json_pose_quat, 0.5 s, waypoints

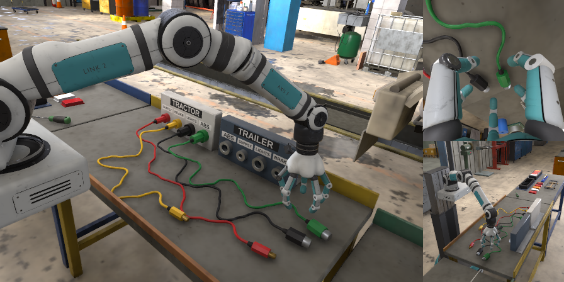R 669 -357 944, -3 -13 -99, 8 -99 13, 90, tips 0 -53 146, 51 -17 146, 31 43 146, -31 43 147, -50 -17 146. Base. Camera -80 -625 1493, 68 57 -46, 67 -74 7
{"arm": {"position": [0.669, -0.357, 0.944], "rotation": [0.067, 0.997, 0.039, -0.016], "gripper": 0.090, "thumb": [0.000, -0.053, 0.146], "index": [0.051, -0.017, 0.146], "middle": [0.031, 0.043, 0.146], "ring": [-0.031, 0.043, 0.147], "little": [-0.050, -0.017, 0.146]}, "base": [0.000, 0.000, 0.000]}

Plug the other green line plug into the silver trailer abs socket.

{"arm": {"position": [0.669, -0.383, 0.928], "rotation": [0.072, 0.997, -0.008, -0.015], "gripper": 0.091, "middle": [0.031, 0.043, 0.147], "little": [-0.051, -0.017, 0.146]}, "base": [0.000, 0.001, 0.000]}
